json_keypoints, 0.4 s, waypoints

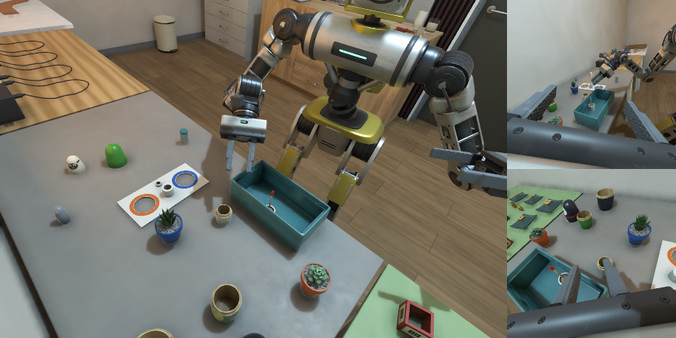R 464 -88 136, 70 43 -57, 53 -85 0, 38. L 316 293 277, 37 -93 -7, -89 -33 -33, 110. Base. Camera 854 175 572, -64 -36 -68, -57 81 10
{"right": {"points": [380.5, -139.0, 205.1, 449.0, -62.9, 136.2, 479.5, -112.2, 136.3]}, "left": {"points": [272.0, 404.1, 285.4, 258.5, 271.6, 255.9, 373.8, 314.1, 298.2]}, "base": [0.0, 0.0, 0.000]}

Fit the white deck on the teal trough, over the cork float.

{"right": {"points": [416.6, -220.9, 183.9, 499.0, -162.9, 111.0, 517.1, -226.3, 110.8]}, "left": {"points": [272.1, 404.2, 285.4, 258.5, 271.6, 255.8, 373.9, 314.2, 298.1]}, "base": [-0.1, 0.0, 0.000]}
